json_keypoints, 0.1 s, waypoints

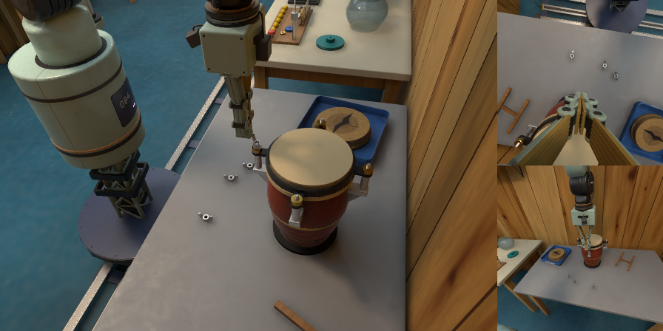R 560 -289 975, 0 -1 -100, 15 99 -1, 0. Base. Camera 678 -871 1470, -13 68 -72, 99 13 -7
{"arm": {"points": [560.6, -287.8, 1094.5, 558.9, -298.8, 974.6, 561.9, -279.0, 974.4]}, "base": [0.0, 0.0, 0.000]}

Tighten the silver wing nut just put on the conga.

{"arm": {"points": [571.2, -283.7, 1093.9, 569.7, -293.9, 973.9, 572.6, -274.1, 973.9]}, "base": [0.1, 0.4, 0.000]}
